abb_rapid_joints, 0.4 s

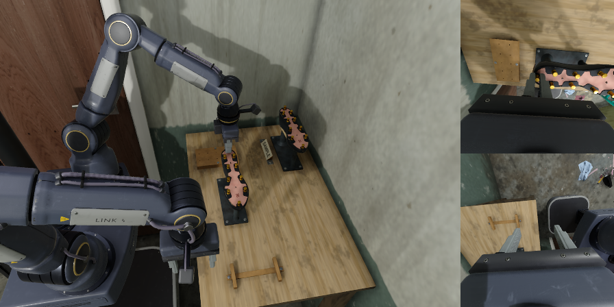R joints -77 6 -77 112 -16 67 96, 355 -258 230, 0 0 -100, -100 0 0, 70. L joints -11 32 2 89 -23 65 24, 497 156 170, 0 0 -100, 0 -100 0, 8. Torso joints 496. Base. Camera 379 -559 869, 12 70 -71, 99 -16 1
T_ROB_R: MoveAbsJ [-76.6,6.0,-77.2,112.1,-15.6,67.1,95.6], vmax, fine, tool0;
T_ROB_R: g_MoveTo 69.8;
T_ROB_L: MoveAbsJ [-10.7,32.4,1.8,89.3,-22.9,64.7,23.5], vmax, fine, tool0;
T_ROB_L: g_MoveTo 8.4;
Set_torso [496.4];
Set_base [0.0,0.0,0.0];

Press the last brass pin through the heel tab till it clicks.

T_ROB_R: MoveAbsJ [-77.0,5.7,-77.3,112.0,-15.9,67.3,95.9], vmax, fine, tool0;
T_ROB_L: MoveAbsJ [-10.8,32.1,1.7,89.7,-23.0,64.5,23.6], vmax, fine, tool0;
T_ROB_L: g_MoveTo 20.4;
Set_base [0.2,0.0,0.0];
